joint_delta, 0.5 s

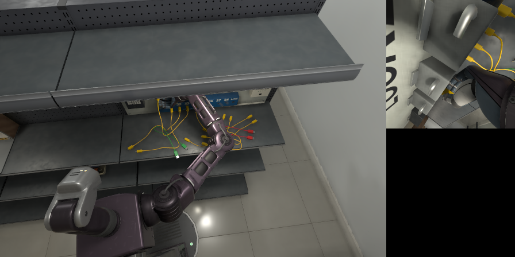R joints 69 59 -55 82 110 -67 127, 587 -225 1251, 43 90 -6, 8 -11 -99, 9, tips 13 29 104, 18 51 106, 2 51 106, -10 47 101, -25 47 93. Torso joints 837. Base. Camera -52 -219 2001, 48 -13 -87, -28 -96 -1

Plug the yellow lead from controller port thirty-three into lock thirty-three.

R498503501506500503504518t499490500i500509498m501508499r500512501l501513499 B500500500
